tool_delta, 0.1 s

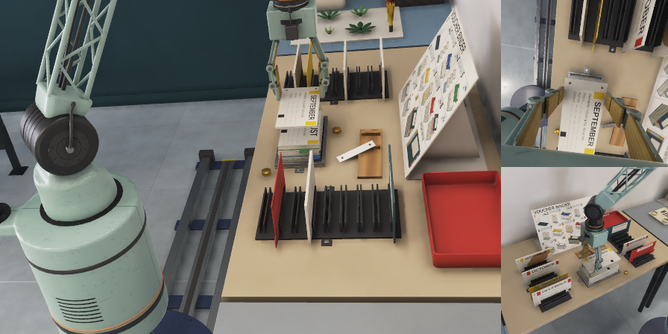R 25 814 1549, 0 100 -1, 99 0 -12, 104. Camera 942, -8 56 83, 99 13 0

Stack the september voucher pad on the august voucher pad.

R500500509500501500488
